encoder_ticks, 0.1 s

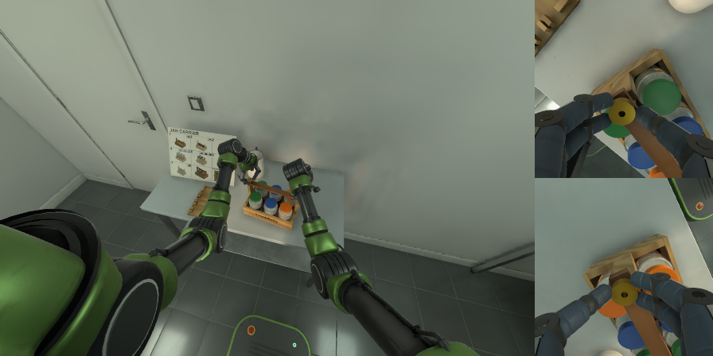R joints -27 33 70 -32 -79 -126, 660 11 195, 0 0 -100, -89 46 0, 19, tips 0 -20 144, 12 15 145, -12 17 145. L joints 9 32 72 33 -81 125, 694 263 195, -1 0 -100, 68 -73 0, 22, tips 0 20 145, 12 -19 147, -12 -19 146. Torso joints 773. Base. Head 15 49. Camera 110 20 935, 63 17 -76, 26 -97 0
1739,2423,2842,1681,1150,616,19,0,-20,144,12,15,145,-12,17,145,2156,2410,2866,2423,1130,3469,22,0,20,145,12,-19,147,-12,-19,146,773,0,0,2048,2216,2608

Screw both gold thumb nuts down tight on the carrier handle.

1745,2410,2862,1713,1189,547,0,0,7,131,12,-5,136,-12,-3,137,2150,2395,2889,2391,1167,3536,18,0,21,146,12,-14,147,-12,-14,146,773,0,0,2048,2215,2608
